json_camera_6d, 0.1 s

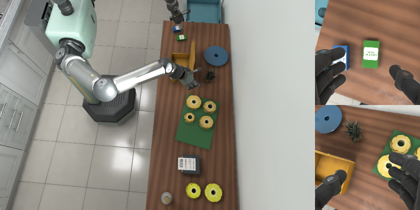R 203 -152 1165, 51 4 86, 28 94 -21, 62, tips 0 -40 145, 23 39 146, 0 39 146, -23 39 146. L 175 -586 1489, 34 19 92, 15 95 -26, 65, tips 0 42 145, 23 -40 146, 0 -40 146, -23 -40 146. Base. Camera 1333, -1 -36 -93
{"right": {"position": [0.203, -0.152, 1.165], "rotation": [0.810, -0.351, -0.469, 0.281, 0.935, -0.214], "gripper": 0.062, "thumb": [0.000, -0.040, 0.145], "index": [0.023, 0.039, 0.146], "middle": [0.000, 0.039, 0.146], "ring": [-0.023, 0.039, 0.146]}, "left": {"position": [0.175, -0.586, 1.489], "rotation": [0.929, -0.225, -0.293, 0.151, 0.955, -0.256], "gripper": 0.065, "thumb": [0.000, 0.042, 0.145], "index": [0.023, -0.040, 0.146], "middle": [0.000, -0.040, 0.146], "ring": [-0.023, -0.040, 0.146]}, "base": [0.000, 0.000, 0.000]}

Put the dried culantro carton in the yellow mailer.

{"right": {"position": [0.203, -0.146, 1.181], "rotation": [0.810, -0.351, -0.469, 0.281, 0.935, -0.215], "gripper": 0.062, "thumb": [0.000, -0.041, 0.145], "index": [0.023, 0.039, 0.147], "middle": [0.000, 0.039, 0.147], "ring": [-0.023, 0.039, 0.147]}, "left": {"position": [0.175, -0.580, 1.505], "rotation": [0.929, -0.226, -0.293, 0.151, 0.955, -0.257], "gripper": 0.066, "thumb": [0.000, 0.043, 0.145], "index": [0.023, -0.041, 0.146], "middle": [0.000, -0.041, 0.146], "ring": [-0.023, -0.041, 0.146]}, "base": [0.000, 0.000, 0.000]}
